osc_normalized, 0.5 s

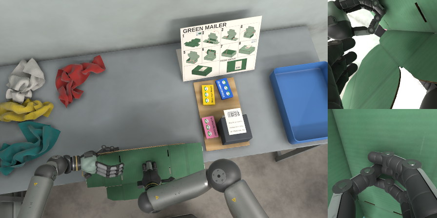R 518 92 22, 66 1 -75, -75 -1 -66, 0, tips 0 -8 143, 23 -11 139, 0 3 143, -23 -10 139. L 558 216 112, 0 -96 -30, 89 13 -43, 80, tips 0 50 144, 23 -48 147, 0 -48 147, -23 -48 147. Base. Camera 349 62 1302, 31 -6 -95, -16 -99 0

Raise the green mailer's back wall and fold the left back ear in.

[0.002, 0.000, -0.001, 0.000, 0.000, 0.000, 1.00, 0.000, -0.114, 0.072, 0.000, 0.057, 0.034, 0.000, 0.069, 0.033, 0.000, 0.055, 0.028, -0.166, 0.022, -0.099, 0.060, -0.397, -0.178, 0.00, 0.000, 0.000, 0.000, 0.000, 0.000, 0.000, 0.000, 0.000, 0.000, 0.000, 0.000, 0.000, 0.000, 0.000, 0.000]
